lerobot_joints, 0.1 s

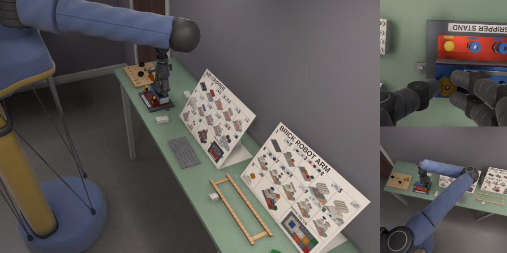R joints 82 51 -105 112 -72 -13 78, 644 -299 98, 0 0 -100, 31 95 0, 12, tips 0 -16 175, 15 18 177, -15 19 177. Torso joints 912. Base. Camera -207 -1364 1004, 54 54 -65, 73 -69 4
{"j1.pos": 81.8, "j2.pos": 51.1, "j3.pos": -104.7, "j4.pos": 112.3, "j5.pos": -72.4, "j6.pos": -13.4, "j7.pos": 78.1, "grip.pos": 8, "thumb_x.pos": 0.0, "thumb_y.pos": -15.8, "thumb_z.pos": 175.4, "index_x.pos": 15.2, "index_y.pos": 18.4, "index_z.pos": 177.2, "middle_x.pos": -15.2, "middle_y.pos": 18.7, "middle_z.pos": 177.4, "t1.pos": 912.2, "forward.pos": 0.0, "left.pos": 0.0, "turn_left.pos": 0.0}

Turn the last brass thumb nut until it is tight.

{"j1.pos": 80.1, "j2.pos": 51.1, "j3.pos": -102.3, "j4.pos": 112.3, "j5.pos": -73.9, "j6.pos": -13.8, "j7.pos": 101.6, "grip.pos": 0, "thumb_x.pos": 0.0, "thumb_y.pos": 5.4, "thumb_z.pos": 165.3, "index_x.pos": 15.2, "index_y.pos": 3.0, "index_z.pos": 171.0, "middle_x.pos": -15.2, "middle_y.pos": 3.8, "middle_z.pos": 171.9, "t1.pos": 912.5, "forward.pos": 0.0, "left.pos": 0.0, "turn_left.pos": 0.0}
